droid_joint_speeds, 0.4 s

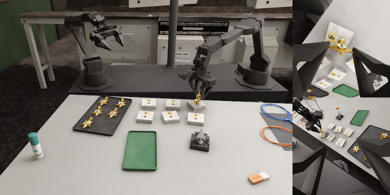R joints 35 -57 139 8 43 176, 248 -312 255, 62 56 -55, 63 -77 -8, 66. L joints 53 33 67 0 79 -11, 367 59 68, 1 -1 -100, 90 44 1, 49. Camera 1206 -180 526, -87 0 -49, 1 100 0

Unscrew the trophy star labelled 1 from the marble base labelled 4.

[0.00, 0.00, 0.00, 0.00, 0.00, 0.00, 0.00, 0.00, 0.00, 0.00, 0.00, 0.01, 0.98, 0.41]
